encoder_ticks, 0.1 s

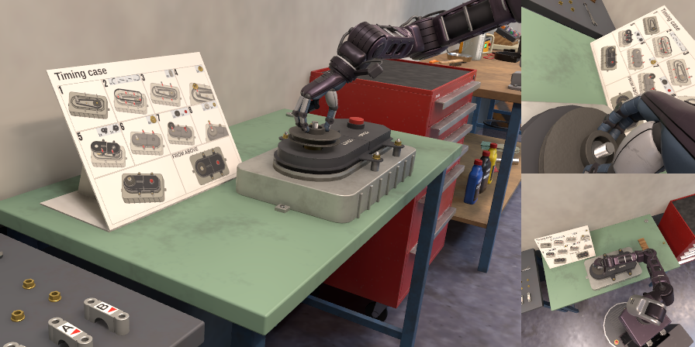R joints 57 34 -76 109 37 -67 45, 493 -15 154, 0 -1 -100, 87 50 0, 33, tips 14 15 104, 21 60 105, 6 62 105, -8 36 47, -18 35 43. Torso joints 819. Base. Camera 284 1150 455, 25 -91 -33, -96 -29 7
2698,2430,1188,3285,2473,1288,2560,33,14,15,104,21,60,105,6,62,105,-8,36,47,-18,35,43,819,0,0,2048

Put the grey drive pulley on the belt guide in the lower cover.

2692,2427,1187,3281,2466,1293,2560,18,18,54,88,18,40,98,4,42,97,-8,35,47,-18,34,43,820,0,0,2048
